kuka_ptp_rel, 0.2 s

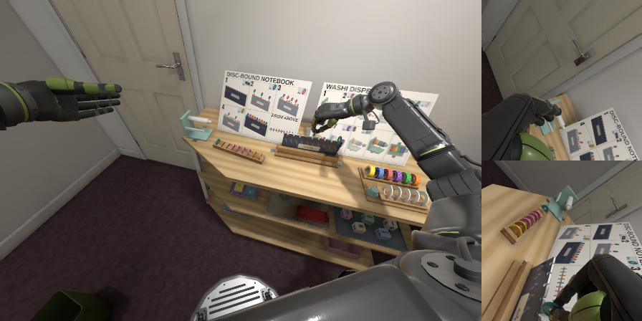R joints 50 66 -31 76 100 -69 -61, 543 -442 156, 28 -3 -96, 57 81 14, 0, tips 15 40 124, 16 54 125, 7 45 63, -10 43 56, -22 42 51. L joints 59 52 -23 119 65 -71 120, 522 170 389, 39 -90 -20, -83 -44 34, 96, tips 15 12 123, 21 -106 124, 4 -106 125, -13 -107 122, -28 -104 102. Torso joints 356. Base. Camera 100 -20 544, 67 -16 -73, -24 -97 0

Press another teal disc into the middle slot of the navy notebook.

R: PTP_REL {A1 0.32, A2 -0.37, A3 -0.55, A4 -0.18, A5 -0.85, A6 -0.39, A7 0.33}
R: GRIP(0.3)
